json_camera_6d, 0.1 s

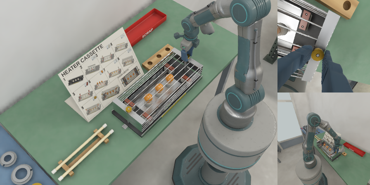R 268 -205 1634, 8 49 87, 59 -73 35, 29. Base. Camera 1347, -2 -58 -82
{"arm": {"position": [0.268, -0.205, 1.634], "rotation": [-0.803, -0.484, 0.346, 0.590, -0.726, 0.353], "gripper": 0.029}, "base": [0.000, 0.000, 0.000]}

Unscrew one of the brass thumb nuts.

{"arm": {"position": [0.264, -0.205, 1.635], "rotation": [-0.866, -0.402, 0.299, 0.495, -0.778, 0.387], "gripper": 0.019}, "base": [0.000, 0.000, 0.000]}
